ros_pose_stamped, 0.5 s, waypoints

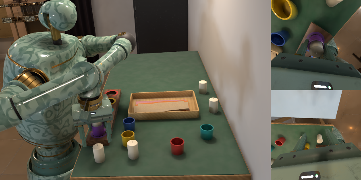R 429 -385 967, -1 -1 -100, -91 -42 1, 64. L 336 -163 865, 0 0 -100, -88 -47 0, 49. Base. Camera 743 -1031 1467, -24 87 -44, 97 23 -8
right_pose: {position: {x: 0.4294, y: -0.3854, z: 0.9668}, orientation: {x: 0.843, y: -0.539, z: -0.002, w: 0.006}}
right_gripper: {position: 0.0645}
left_pose: {position: {x: 0.3360, y: -0.1632, z: 0.8646}, orientation: {x: -0.859, y: 0.512, z: 0.002, w: 0.001}}
left_gripper: {position: 0.0494}
base: {forward: 0.0000, left: 0.0000, turn_left: 0.000}

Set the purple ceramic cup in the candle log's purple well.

right_pose: {position: {x: 0.4294, y: -0.3854, z: 0.9668}, orientation: {x: 0.843, y: -0.539, z: -0.002, w: 0.007}}
left_pose: {position: {x: 0.3363, y: -0.1634, z: 0.8596}, orientation: {x: -0.859, y: 0.512, z: 0.002, w: 0.001}}
left_gripper: {position: 0.0436}
base: {forward: 0.0000, left: -0.0002, turn_left: 0.000}
